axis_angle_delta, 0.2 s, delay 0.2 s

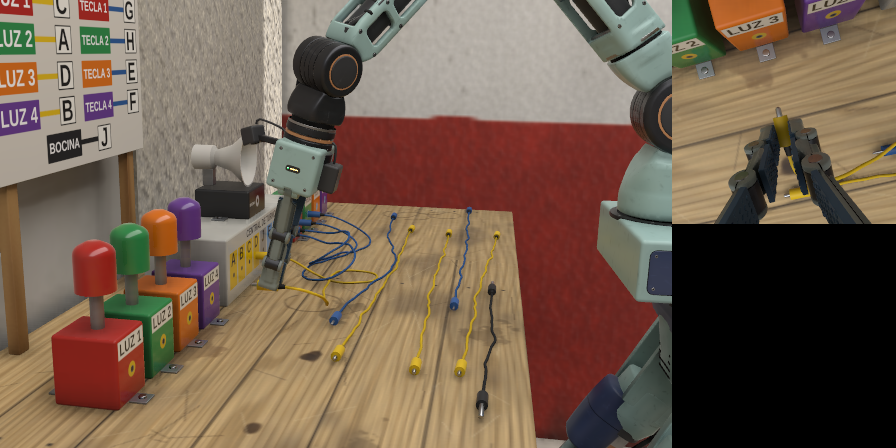R 564 154 911, 25 -1 -97, -6 -100 0, 12. Base. Camera 348 1148 1205, 13 -97 -22, -99 -14 1

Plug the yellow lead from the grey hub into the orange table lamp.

position: 1.0 0.0 -0.3; rotation: 0.97 0.23 -0.05 0.1; gripper: 0.0
base: 0.0 0.0 0.0
